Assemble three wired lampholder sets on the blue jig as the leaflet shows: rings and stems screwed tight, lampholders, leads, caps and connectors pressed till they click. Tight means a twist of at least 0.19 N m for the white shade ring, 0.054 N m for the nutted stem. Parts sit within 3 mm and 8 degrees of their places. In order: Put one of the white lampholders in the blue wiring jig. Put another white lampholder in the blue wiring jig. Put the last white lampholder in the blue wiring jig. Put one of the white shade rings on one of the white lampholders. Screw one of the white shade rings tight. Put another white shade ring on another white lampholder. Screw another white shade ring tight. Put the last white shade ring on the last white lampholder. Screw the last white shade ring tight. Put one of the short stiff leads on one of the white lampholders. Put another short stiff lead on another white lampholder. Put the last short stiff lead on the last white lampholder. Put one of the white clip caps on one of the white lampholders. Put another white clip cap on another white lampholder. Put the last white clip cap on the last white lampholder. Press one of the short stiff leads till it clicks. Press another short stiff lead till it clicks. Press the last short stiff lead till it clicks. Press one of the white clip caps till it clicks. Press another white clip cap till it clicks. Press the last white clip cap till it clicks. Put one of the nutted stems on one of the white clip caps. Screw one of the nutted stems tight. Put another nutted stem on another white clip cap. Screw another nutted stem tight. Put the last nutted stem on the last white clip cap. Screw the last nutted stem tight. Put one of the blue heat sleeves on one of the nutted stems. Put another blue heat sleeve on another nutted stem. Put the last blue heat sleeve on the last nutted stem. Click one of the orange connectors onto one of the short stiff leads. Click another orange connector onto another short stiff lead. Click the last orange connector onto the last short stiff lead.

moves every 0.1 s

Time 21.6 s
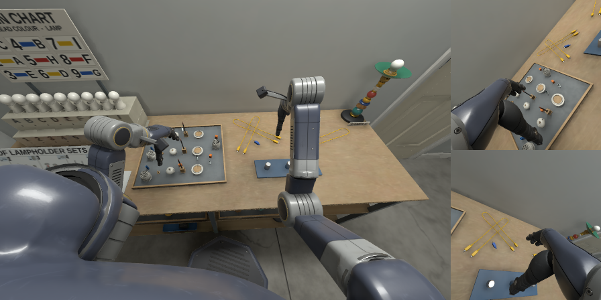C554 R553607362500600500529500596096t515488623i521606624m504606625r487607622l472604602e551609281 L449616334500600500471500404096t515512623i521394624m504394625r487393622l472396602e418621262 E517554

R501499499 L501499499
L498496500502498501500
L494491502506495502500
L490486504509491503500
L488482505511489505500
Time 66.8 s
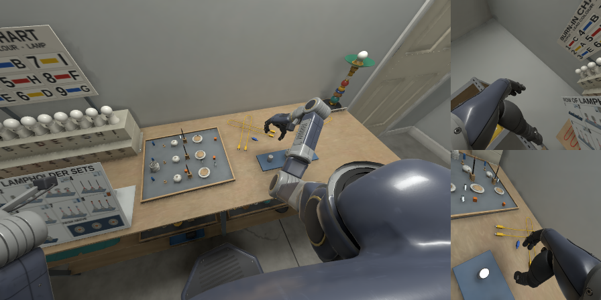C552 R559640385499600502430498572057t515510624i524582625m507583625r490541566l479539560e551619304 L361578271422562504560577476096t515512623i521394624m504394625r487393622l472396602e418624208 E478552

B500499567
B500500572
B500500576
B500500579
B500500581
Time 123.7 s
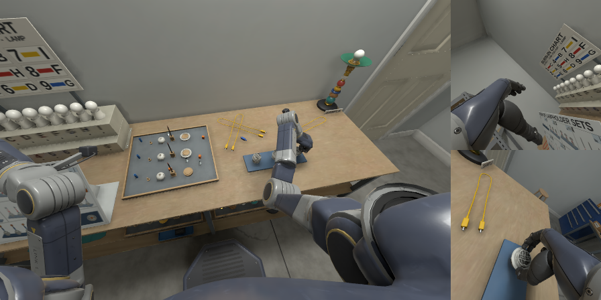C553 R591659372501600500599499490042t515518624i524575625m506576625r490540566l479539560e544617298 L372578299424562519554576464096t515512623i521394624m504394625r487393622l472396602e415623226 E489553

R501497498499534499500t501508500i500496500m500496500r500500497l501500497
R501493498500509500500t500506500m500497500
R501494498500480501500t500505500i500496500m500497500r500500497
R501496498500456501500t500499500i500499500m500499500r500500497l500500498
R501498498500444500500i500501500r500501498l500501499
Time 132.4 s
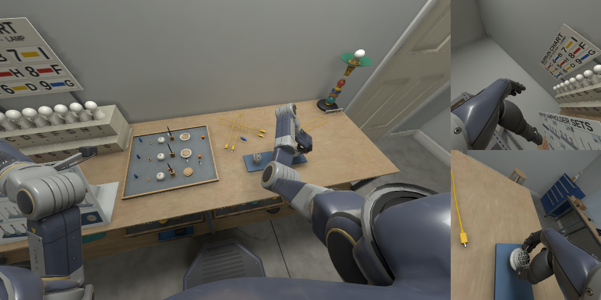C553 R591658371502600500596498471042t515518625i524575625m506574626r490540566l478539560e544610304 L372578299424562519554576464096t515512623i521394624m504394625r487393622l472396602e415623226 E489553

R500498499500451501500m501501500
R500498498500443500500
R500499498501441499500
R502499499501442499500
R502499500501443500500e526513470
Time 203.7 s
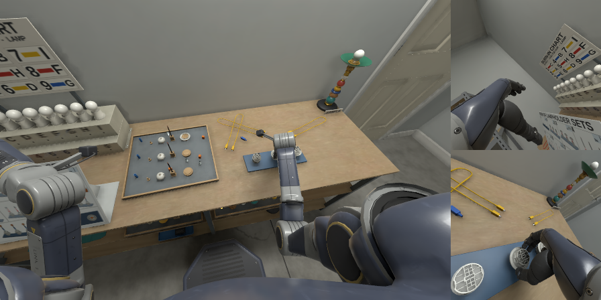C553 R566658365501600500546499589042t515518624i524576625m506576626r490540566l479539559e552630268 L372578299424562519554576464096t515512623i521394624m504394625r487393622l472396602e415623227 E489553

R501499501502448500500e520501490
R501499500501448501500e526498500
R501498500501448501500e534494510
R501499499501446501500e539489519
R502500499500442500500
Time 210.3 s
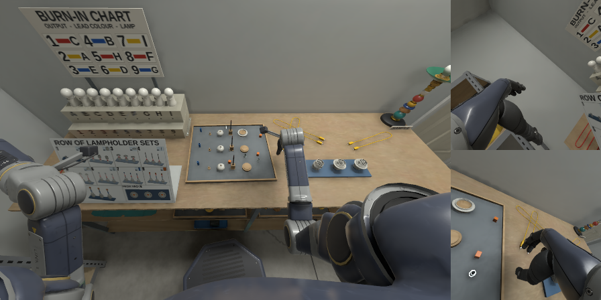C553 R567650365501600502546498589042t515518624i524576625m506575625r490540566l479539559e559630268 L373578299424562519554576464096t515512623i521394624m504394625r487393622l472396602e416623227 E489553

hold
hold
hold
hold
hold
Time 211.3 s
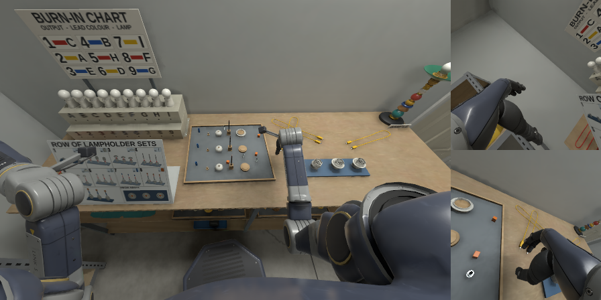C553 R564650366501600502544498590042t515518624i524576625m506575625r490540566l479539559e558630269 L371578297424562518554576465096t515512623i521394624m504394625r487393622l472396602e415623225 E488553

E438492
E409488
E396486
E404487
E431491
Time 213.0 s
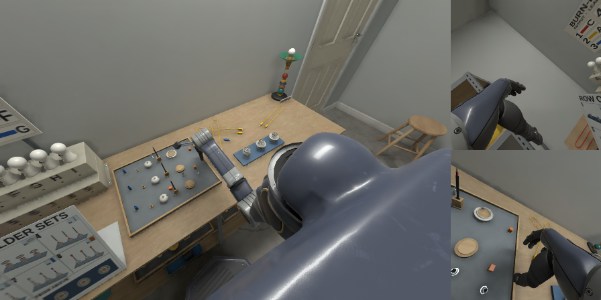C549 R466656381500600502471498596067t515506624i524588625m506588625r490540566l479539559e525628301 L356579217426562475564576499096t515512623i521394624m504394625r487393622l472396602e432625179 E457549

R448511512500483501500
R448511512500482501500
R449510512501482501500
R450510512501483501500
R452509511501484501500
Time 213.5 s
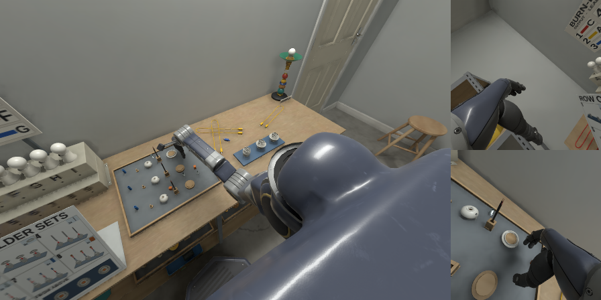C549 R437662388499600501442498581068t515505624i524588625m506588625r490540566l479539559e513618316 L357579216426562475564576499096t515512623i521394624m504394625r487393622l472396602e432625179 E457549

R461507509501487501500
R473505507501491501500
R486502503
hold
R501499500
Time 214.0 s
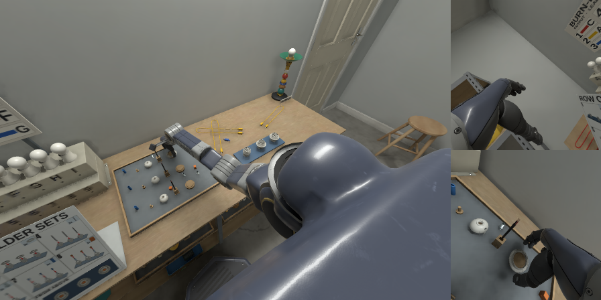C549 R424665391498600502431498572068t515505624i524588625m506588625r490540566l479539559e504610322 L357579216426562475564576499096t515512623i521394624m504394625r487393622l472396602e432625179 E457549

hold
R501499500500499500500
hold
hold
R501506499
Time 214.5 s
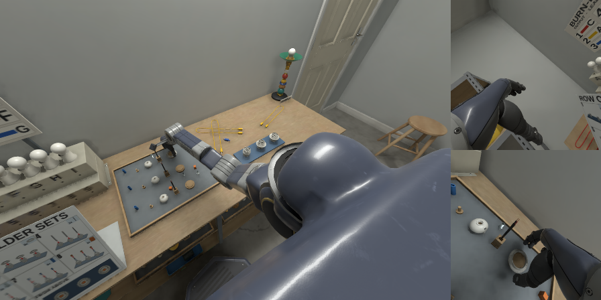C549 R425665391498600502430498572068t515505624i524588625m506588625r490540566l479539559e504610322 L357579216426562475564576499096t515512623i521394624m504394625r487393622l472396602e432625179 E457549

R501513500
R501514500
R501510499
R501506499
hold
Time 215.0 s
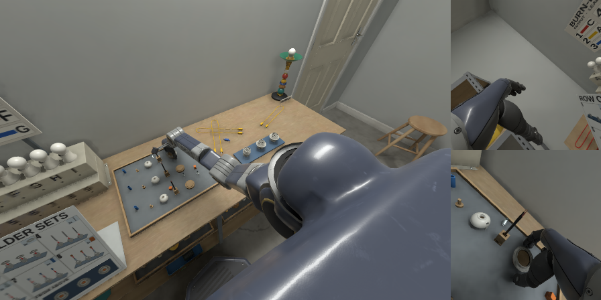C549 R425671391498600502430498572068t515505624i524588625m506588625r490540566l479539559e503609322 L357579216426562475564576499096t515512623i521394624m504394625r487393622l472396602e432625179 E457549

hold
hold
Rt500505500i500496500m500496500
Rt500506500i500490500m500495500
Rt500506500i500495500m500495500
Rt500505500i500495500m500495500
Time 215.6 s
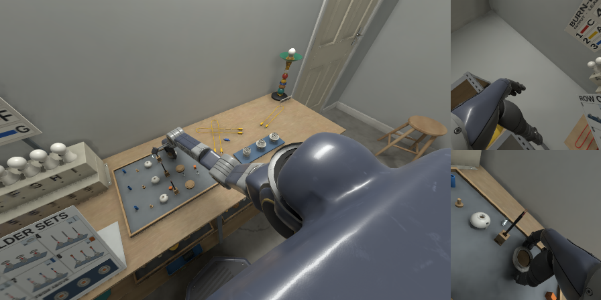C549 R424671391498600502430498572057t515510624i524581625m506584625r490540566l479539559e503609322 L357579216426562475564576499096t515512623i521394624m504394625r487393622l472396602e432625179 E457549

Rt500504500i500497500m500495500
Rt500501500i500499500m500499500
R501497499t500503500i500498500r500500498l500501499
R504485499t500504500r500500497l500501498
R510475500500498501500t500505500i500497500m500498500l501500497
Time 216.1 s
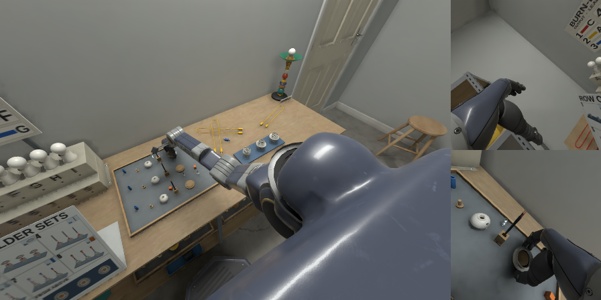C549 R425668391498600502430498572054t515512624i524581626m506582625r490540564l478539558e504610321 L357579216426562475564576499096t515512623i521394624m504394625r487393622l472396602e432625179 E457549

R527477500500494501500r500500497l501500498
R544487499500491500500l500501498
R552492499500490500500r499501498e536517493
R553494499500489500500
R553494499499488500500
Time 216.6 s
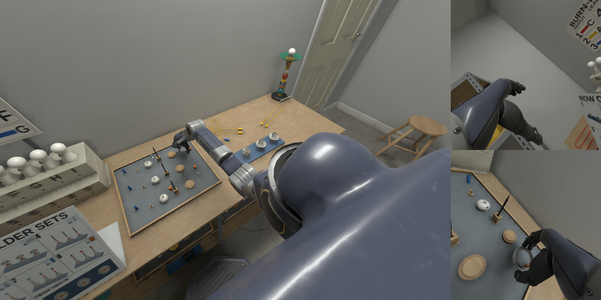C549 R446661391497600502420496560053t515512625i524580626m506581626r490541561l478540555e520619318 L357579216426562475564576499096t515512623i521394624m504394625r487393622l472396602e432625179 E457549

R553494499499488499500
R553494499500489499500
R553495499500489500500
R553495499499489500500
R553494499499488500500
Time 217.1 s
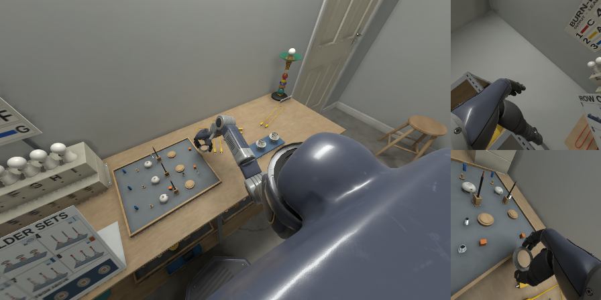C549 R475658391497600502409497542053t515512625i524580626m506581626r490541561l478540555e532622314 L356579216426562475564576499096t515512623i521394624m504394625r487393622l472396602e432625179 E457549

R553494499499488500500
R553494499500489500500
R553495499500489499500
R553494499499489499500
R552494499499489500500
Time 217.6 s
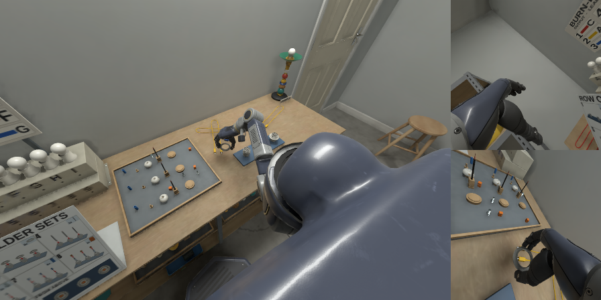C549 R503655391497600501402497522053t515512625i524580626m506581626r490541561l478540555e542621315 L356579217426562475564577499096t515512623i521394624m504394625r487393622l472396602e431625179 E457549

R552494499499489500500
R550494499500489499500
R546495499500490500500
R533502499500493500500
R520507499500496499500
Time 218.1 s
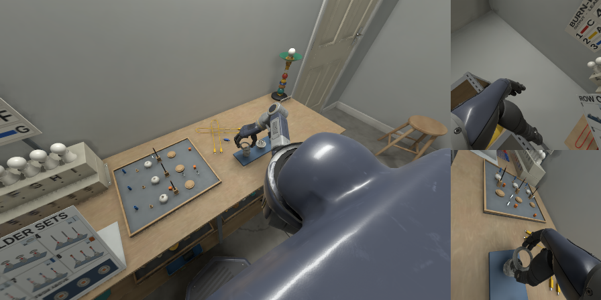C549 R527653391496600500400496504053t515512625i524580626m506581626r490541561l478540555e550615320 L356579217426562475564577499096t515512623i521394624m504394625r487393622l472396602e431625179 E457549

R509506499t501504500i499497500
hold
hold
hold
hold
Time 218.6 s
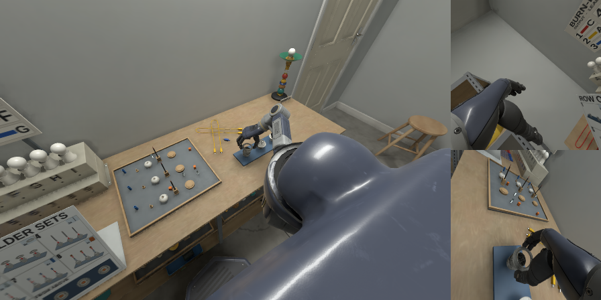C549 R530655391497600500400497502053t516512625i524580626m506581626r490541561l478540555e551615320 L356579217426562475564577499096t515512623i521394624m504394625r487393622l472396602e431625179 E457549

R499501499499500497500
R498503499499500494500e502499501
R497504499500500493500
R497503499500500493500
R497503499499500494500
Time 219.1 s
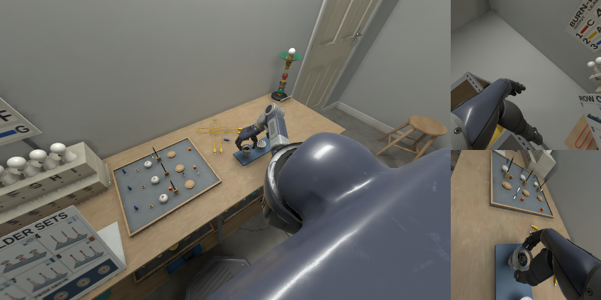C549 R529657391508600499400508502053t516512625i524580626m506581626r490541561l478540555e551615320 L356579217426562475564576499096t515512623i521394624m504394625r487393622l472396602e431625179 E457549

R499503499499500495500
R499503499500500497500
R500503499
R500503499
R500502499
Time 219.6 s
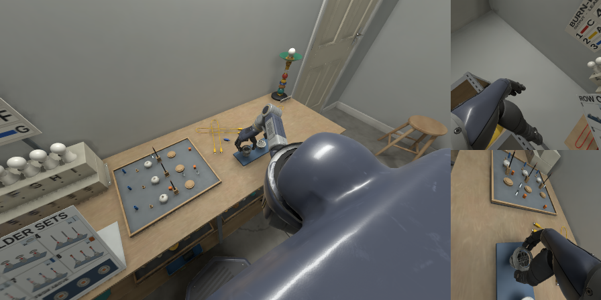C549 R529659391512599498401512502053t516512625i524580626m506581626r490541561l478540555e551615320 L356579217426562475564577499096t515512623i521394624m504394625r487393622l472396602e431625179 E457549

R502501499
R503500499
R503500499500500504500
R503500499501500508500
R503500499501500509500
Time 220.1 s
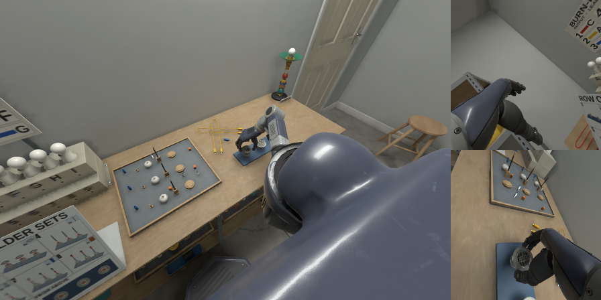C549 R530660391504600499400504502053t516513625i524580626m506581626r490541561l478540555e551615320 L356579217426562475564576499096t515512623i521394624m504394625r487393622l472396602e431625179 E457549

R502500499500500508500
R501501499500500505500
R500501499
hold
hold
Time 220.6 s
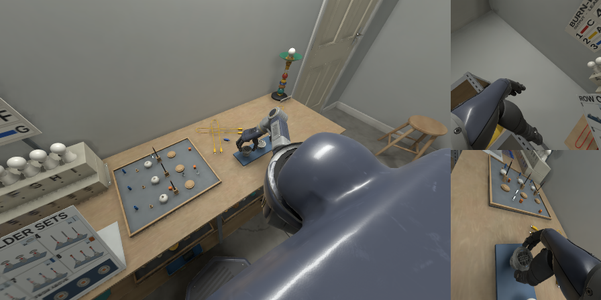C549 R530660391498600499400498502053t516512625i524580626m506581626r490541561l478540555e552615320 L356579217426562475564577499096t515512623i521394624m504394625r487393622l472396602e431625179 E457549

R500500499
Rt500503500i500498500
Rt500501500i500499500m500499500
Rt500499500i500501500m500501500
Rt500498500i500502500m500503500
Rt500497500i500504500m500504500
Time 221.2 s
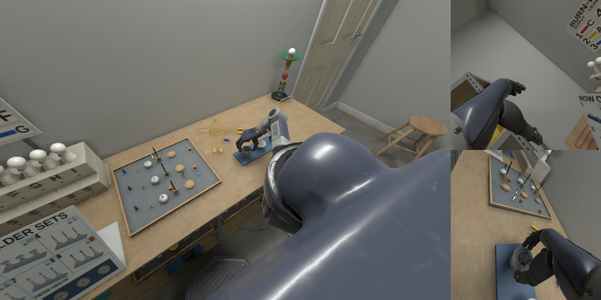C549 R530660391498600499400498502056t515511625i524582626m506583626r490541561l478540555e551615320 L356579217426562475564577499096t515512623i521394624m504394625r487393622l472396602e431625179 E457549

hold
Rr500500502l500500501
R500498499r500499503l500499503
R500496499
R500494499r500500502l501499503
R501491499501500500500r500500502
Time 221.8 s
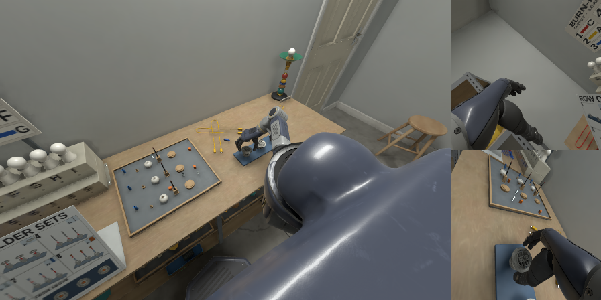C549 R529659391498600499400498502061t515509625i524584626m506585626r490540564l478539558e552615320 L356579217426562475564577499096t515512623i521394624m504394625r487393622l472396602e431625179 E457549

R501490499
R500492499
R500495499r500500501
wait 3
R500499499
hold
R499499499
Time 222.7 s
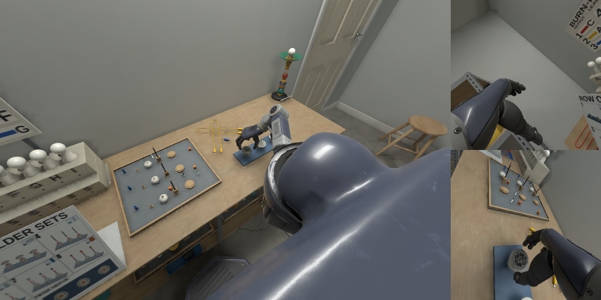C549 R530656391498600500400498502061t515509625i524584626m506585626r490540566l479539559e552614320 L356579217426562475564577499096t515512623i521394624m504394625r487393622l472396602e431625179 E457549

hold
hold
hold
R501501499t500508500i500493500m500495500
R501502499t500510500i500491500
R500501499t500504500i500496500m500495500
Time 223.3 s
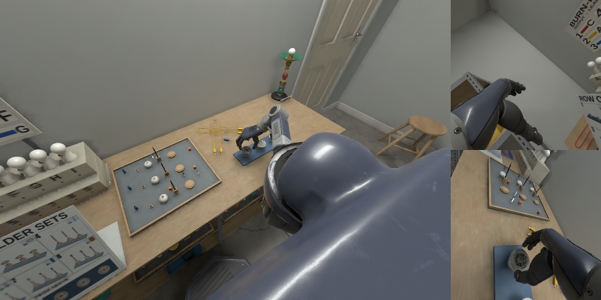C549 R530657391498600500400498502051t515514625i524579626m506582626r490540566l479539559e552615320 L356579217426562475564577499096t515512623i521394624m504394625r487393622l472396602e431625179 E457549

Rt500503500i500496500m500495500
Ri500497499m500498499
R500500499t500510499i499492499m500495499r500500498l500500499
R500504499t500502499i500498499m500498499r501500500l501500500
R500507499500504501500t500510498i500496499m500493499r500500498l500500499
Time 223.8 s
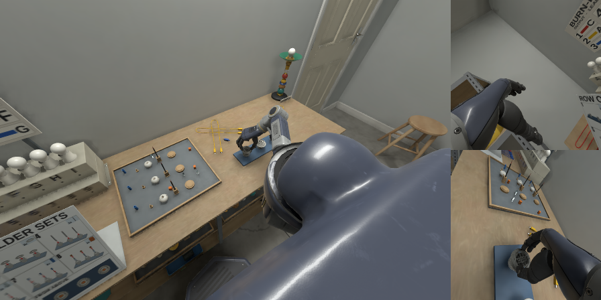C549 R529658392498600500400498503038t515521624i523572625m506575625r490540565l479539559e552615320 L356579217426562475564577499096t515512623i521394624m504394625r487393622l472396602e431625179 E457549

R500505499500524500500t499496500i501504500m500500501r500500501l500500501
R500503498500546500500i500503501
R499503497500558500500t501495501i500504501
R500503498500560500500
R500502499500559500500m500501500
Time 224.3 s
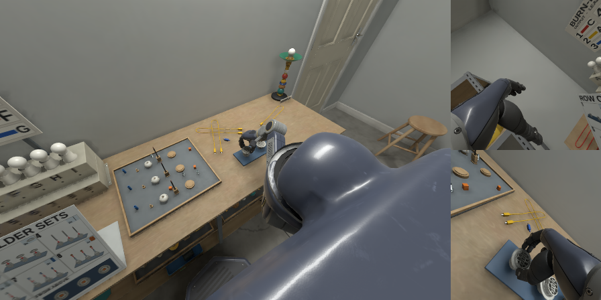C549 R529659392499600501440498580043t515517624i524576625m506575625r490540566l478539560e544627301 L356579217426562475564576499096t515512623i521394624m504394625r487393622l472396602e431625179 E457549

R500502499500558500500i500499500e472513466
R501502499500556500500e469508477
R502502499500554500500m500500501e470504488
R502502499500554499500t501501500e471500499
R501502499499554499500e472496510
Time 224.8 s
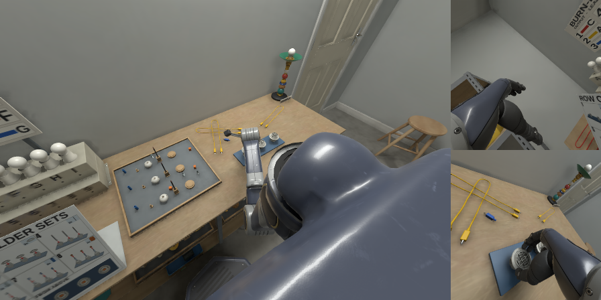C549 R529659392500600502537498593043t515517624i524575625m507576625r490540566l478539560e528631291 L356579217426562475564576499096t515512623i521394624m504394625r487393622l472396602e431625179 E457549

R501503499499556500500
R501503499499558500500t500501500
R502503499499560500500m500499501
R501503499499561500500
R500500498499549499500
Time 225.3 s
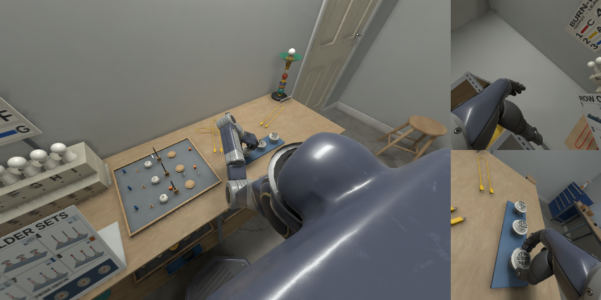C549 R529659392502600501599498512043t515518624i524575625m507576626r490540566l478539560e514623309 L356579217426562475564576499096t515512623i521394624m504394625r487393622l472396602e432625179 E457549

R500496498499526500500
R501494498499497501500m499499500
R502495498500467500500
R501497498500447500500m500500499
R500498498500441500500
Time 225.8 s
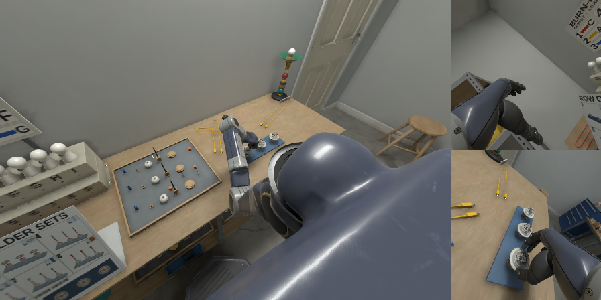C549 R529657392501600501585498552042t515518624i524575626m506575625r490540566l478539560e517626304 L357579216426562475564576499096t515512623i521394624m504394625r487393622l472396602e432625179 E457549

R500499499500441500500
R501500500501443500500
R501500500501445501500e525507481
R501499500501446501500e530503493
R501499500501446501500e531499504
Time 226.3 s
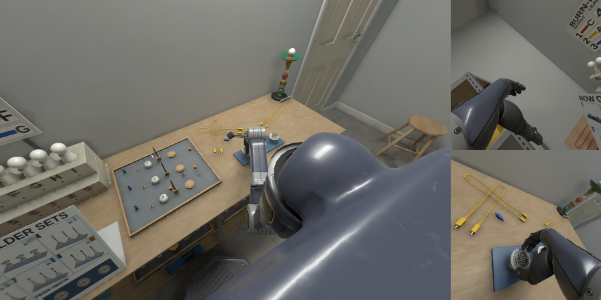C549 R529657392500600502497498600042t515518624i524575626m506575625r490540566l478539560e531631291 L356579217426562475564576499096t515512623i521394624m504394625r487393622l472396602e431625179 E457549

R501500500500445501500e532495515
R502500499500444501500
R503500499500442501500
R501499500500441501500
R502499500500440501500e528470549
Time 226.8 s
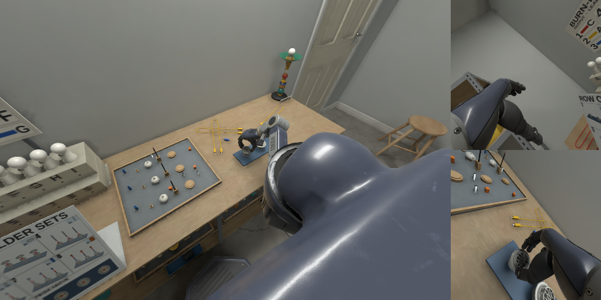C549 R529658391499600501410499545042t515518624i524575626m506575625r490540566l478539560e545625306 L356579217426562475564576499096t515512623i521394624m504394625r487393622l472396602e431625179 E457549

R502498500500443501500
R503498499499463501500
hold
R500498498500498500500
hold
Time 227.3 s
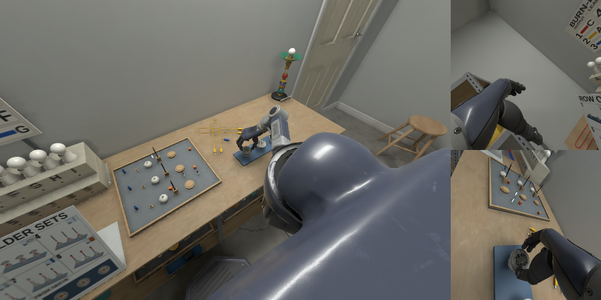C549 R529657391498600500400498502042t515518624i524575626m506575625r490540566l478539560e551615320 L356579217426562475564577499096t515512623i521394624m504394625r487393622l472396602e431625179 E457549

R501499499
hold
R501503500
R500507499500503500500
R500506499500522500500
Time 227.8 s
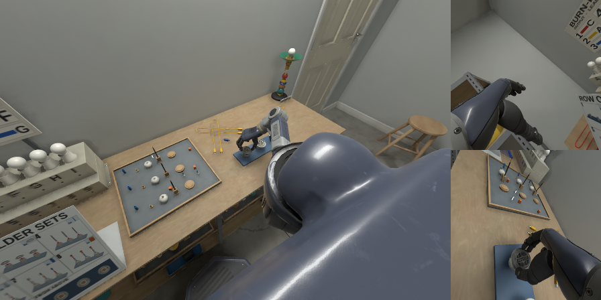C549 R529659392498600500400498507042t515518624i524575626m507575625r490540566l478539560e551615319 L356579217426562475564577499096t515512623i521394624m504394625r487393622l472396602e431625179 E457549

R500502498500545500500
R500502498500558500500t500501500
R500502498500560500500
R500502499500559500500
R500502499500558500500e473513466
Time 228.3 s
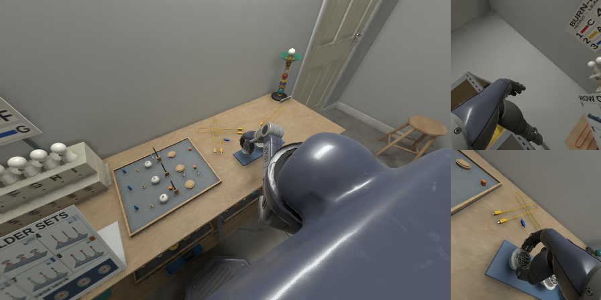C549 R529659392499600502457498590042t514518624i524575626m507576625r490540566l478539560e540629297 L356579217426562475564576499096t515512623i521394624m504394625r487393622l472396602e431625179 E457549

R500502499500556500500m499500501e470508476
R500502499500554500500e471504487
R501502499500553500500e472500498
R501502499500554500500e471497509
R501503499499556500500
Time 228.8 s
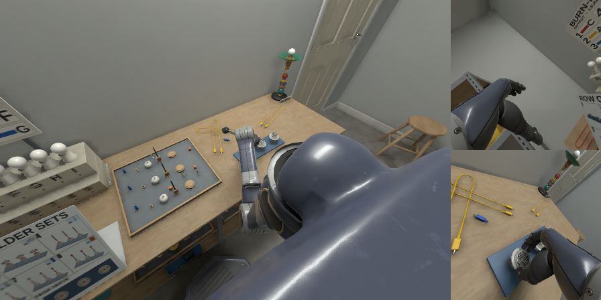C549 R529659392500600502553498585042t515519624i524575626m506576625r490540566l478539560e525631292 L356579217426562475564576499096t515512623i521394624m504394625r487393622l472396602e431625179 E457549

R501503499499558500500t501500500
R501503498499560500500m500499501
R501503498499561500500
R501501498499551499500
R500497498499528500500
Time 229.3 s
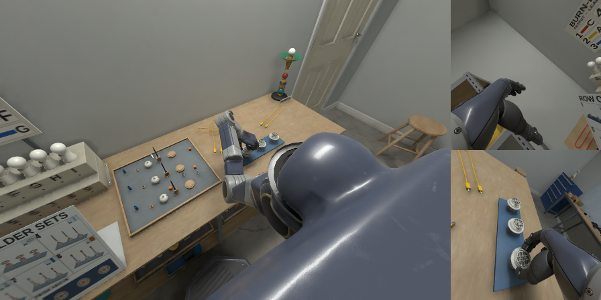C549 R529659392502600501600498502042t516518624i524575626m506575626r490540566l478539560e512620312 L356579217426562475564576499096t515512623i521394624m504394625r487393622l472396602e431625179 E457549

R501494498499500500500
R501494499500470500500
R500497498500449501500t499500500m500500499
R500499498500441501500
R501499499500441500500
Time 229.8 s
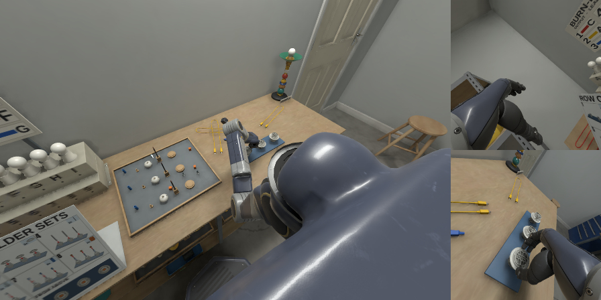C549 R529657392501600501573499568041t515518624i524575626m506575625r490540566l478539560e519628300 L357579216426562475564576499096t515512623i521394624m504394625r487393622l472396602e431625179 E457549

R501499499501443500500
R501499500501445500500e523507480
R501499500501448500500e526503492
R501500500501450501500e525500502
R501500499500450501500
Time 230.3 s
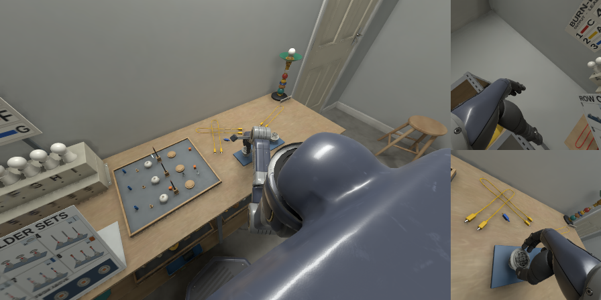C549 R529658391500600501483499598041t515518624i524575626m506575625r490540566l479539560e531631292 L356579217426562475564577499096t515512623i521394624m504394625r487393622l472396602e431625179 E457549

R501500499500449501500
R501499500500447501500
R502499501500444501500
R502499500500441501500
R501499500499440501500
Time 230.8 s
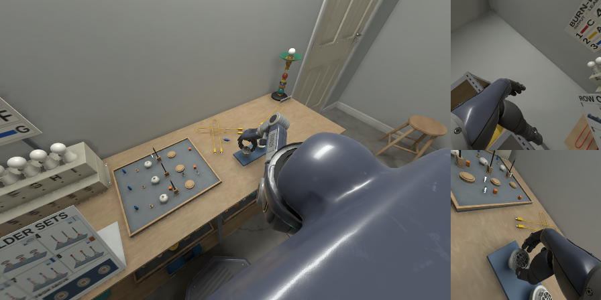C549 R529658391499600501406499534041t515518624i524575626m506575625r490540566l478539560e540624310 L356579217426562475564577499096t515512623i521394624m504394625r487393622l472396602e431625179 E457549

R501500500499451501500
R502504499500475501500
R501506498500505501500
R500503498500534500500e493522470
R500502498499553499500t501500500
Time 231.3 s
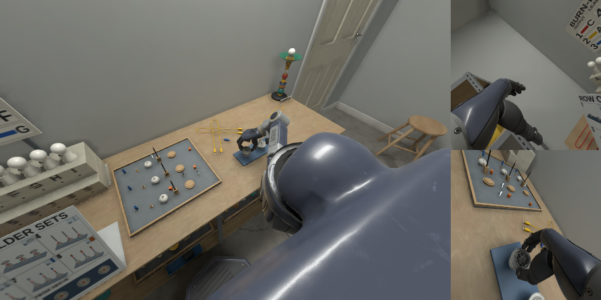C549 R529659392498600501406498534042t514518624i524575626m506575625r490540566l478539560e543620315 L356579217426562475564577499096t515512623i521394624m504394625r487393622l472396602e431625179 E457549

R500502498499560500500
R500502499500560500500
R501502499500558500500m500500501
R501502499500556500500e475510468
R501502499500554500500m500499501e472505479
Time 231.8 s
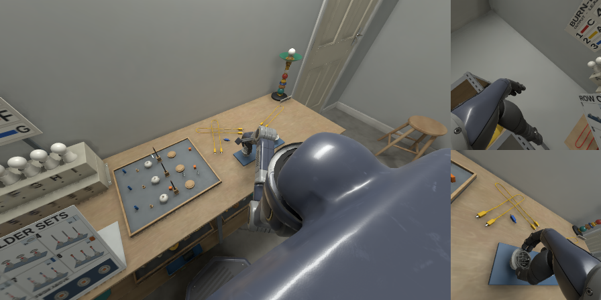C549 R529659392499600502484498599043t515518624i524575626m506577625r490540566l478539560e532631293 L356579217426562475564576499096t515512623i521394624m504394625r487393622l472396602e431625179 E457549

R501502499500553500500e472501489
R502502499500554500500e469497500
R502503499499555500500m500498500e467493511
R501503498499557500500
R501503498499560500500m500497500
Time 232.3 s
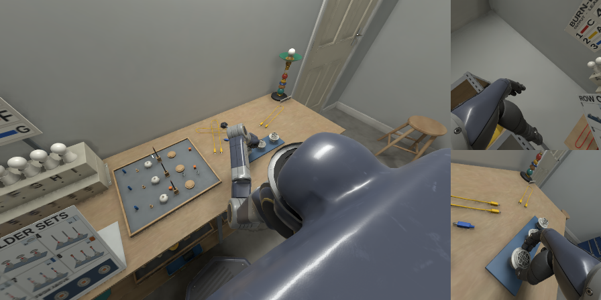C549 R529660392501600502576498565043t515518624i524575626m507577626r490540566l479539560e516629295 L356580217426562475564576499096t515512623i521394624m504394625r487393622l472396602e432625179 E457549

R501503499499561500500
R501503499499560500500m499496500
R501502498499543499500
R500502498499519500500m499496500
hold
